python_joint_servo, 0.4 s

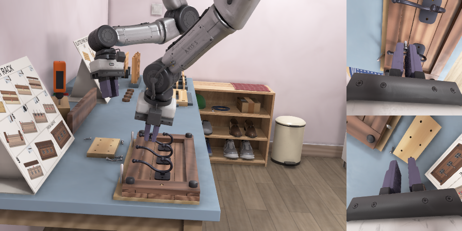R joints -30 15 -36 117 14 -83 81, 88 -57 167, -20 29 -94, 71 71 7, 17. L joints -62 25 -19 112 7 -33 113, -55 201 123, 13 -28 -95, -99 -1 -13, 8. Torso joints 762. Base. Camera -96 1296 462, -1 -97 -25, -100 0 6
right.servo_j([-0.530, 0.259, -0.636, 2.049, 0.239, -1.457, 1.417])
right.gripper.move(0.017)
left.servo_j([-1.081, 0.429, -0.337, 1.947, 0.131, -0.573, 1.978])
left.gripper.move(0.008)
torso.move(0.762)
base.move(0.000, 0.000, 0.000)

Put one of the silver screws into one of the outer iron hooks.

right.servo_j([-0.311, 0.327, -0.802, 1.920, 0.163, -1.474, 1.131])
left.servo_j([-1.081, 0.330, -0.227, 1.829, -0.065, -0.717, 2.009])
left.gripper.move(0.000)
